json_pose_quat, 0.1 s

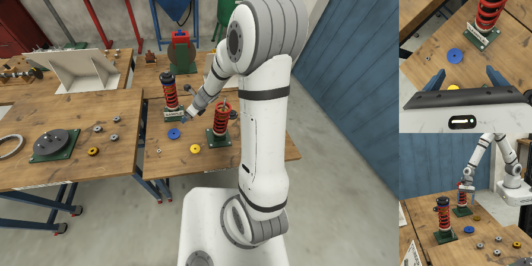R 535 231 189, 24 43 -87, 87 -50 -1, 98. Camera -4 153 784, 58 2 -82, 4 -100 0
{"arm": {"position": [0.535, 0.231, 0.189], "rotation": [0.130, -0.837, -0.484, -0.220], "gripper": 0.098}}

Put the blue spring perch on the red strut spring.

{"arm": {"position": [0.533, 0.266, 0.141], "rotation": [0.141, -0.816, -0.516, -0.220]}}
